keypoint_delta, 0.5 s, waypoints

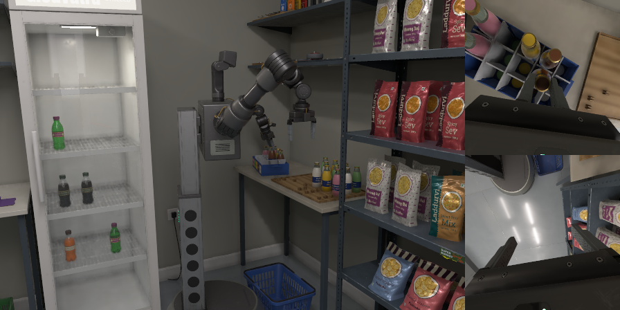R 311 296 1873, -1 100 0, 91 1 42, 110. L 267 517 2847, 34 93 16, 42 0 -91, 29. Base. Camera 1499, 0 20 98, 100 2 0

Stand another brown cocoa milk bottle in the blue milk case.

R500500500 L499529499497499510505499492 B500500500
